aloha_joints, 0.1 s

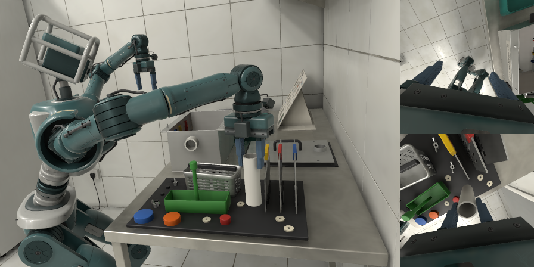R joints 127 58 -121 69 -73 97 -34, 498 -462 173, 0 0 -100, 67 -75 0, 39. L joints 158 64 -119 105 -53 114 -108, 327 329 302, 0 0 -100, 49 -87 0, 110. Torso joints 263. Base. Camera 222 -1132 464, 22 94 -27, 96 -25 -10
[2.754, 1.109, -2.082, 1.839, -0.932, 1.991, -1.889, 1.00, 2.213, 1.006, -2.121, 1.208, -1.267, 1.694, -0.600, 0.36, 0.263, 0.000, 0.000, 0.000]

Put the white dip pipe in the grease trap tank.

[2.754, 1.110, -2.082, 1.839, -0.933, 1.991, -1.890, 1.00, 2.268, 0.934, -2.077, 1.083, -1.257, 1.822, -0.697, 0.00, 0.263, 0.000, 0.000, 0.000]
